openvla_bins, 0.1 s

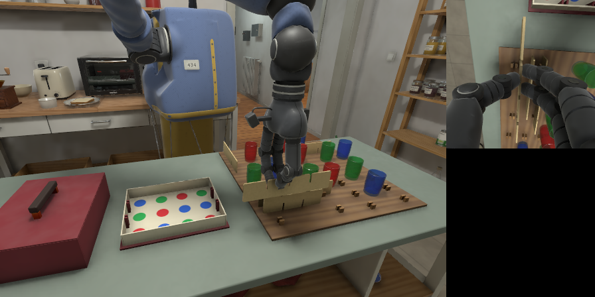R 123 65 524, 0 92 40, -27 -39 88, 0, tips 0 -11 176, 15 9 178, -15 9 178. Base. Camera 404, 1 -91 -42

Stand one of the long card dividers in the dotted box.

108 128 128 128 128 128 1 128 128 128 128 128 128 128 128 128 128 128 128
